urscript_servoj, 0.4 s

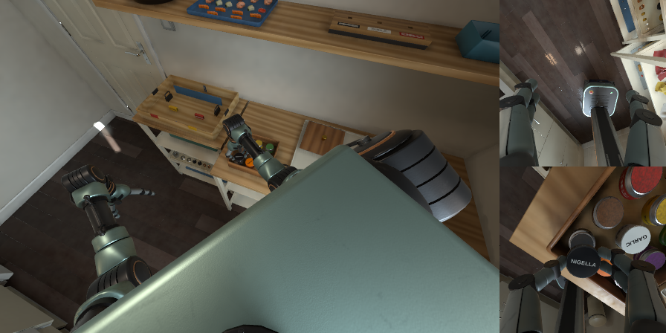R joints 18 2 75 1 -93 101, 518 -259 948, 0 -2 -100, -21 -98 2, 44, tips 0 -31 145, 12 30 147, -12 32 146. L joints 24 0 78 0 -101 90, 544 237 1006, 0 0 -100, 0 -100 0, 126, tips 0 75 145, 12 -74 147, -12 -74 147. Torso joints 941. Base. Camera 108 -38 1684, 39 -28 -88, -58 -82 0
servoj([0.3170, 0.0363, 1.3125, 0.0128, -1.6285, 1.7699]) # right
rq_move(165) # right
set_thumb([0.000, -0.031, 0.145]) # right
set_index([0.012, 0.030, 0.147]) # right
set_middle([-0.012, 0.032, 0.146]) # right
servoj([0.4130, -0.0003, 1.3580, -0.0015, -1.7701, 1.5706]) # left
rq_move(0) # left
set_thumb([0.000, 0.075, 0.145]) # left
set_index([0.012, -0.074, 0.147]) # left
set_middle([-0.012, -0.074, 0.147]) # left
set_torso([0.941])
set_base([0.000, 0.000, 0.0000])

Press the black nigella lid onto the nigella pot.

servoj([0.2584, -0.0215, 1.3888, -0.1468, -1.5746, 1.7799]) # right
rq_move(196) # right
set_thumb([0.000, -0.017, 0.141]) # right
set_index([0.012, 0.019, 0.144]) # right
set_middle([-0.012, 0.019, 0.144]) # right
servoj([0.4136, -0.0006, 1.3565, -0.0018, -1.7695, 1.5706]) # left
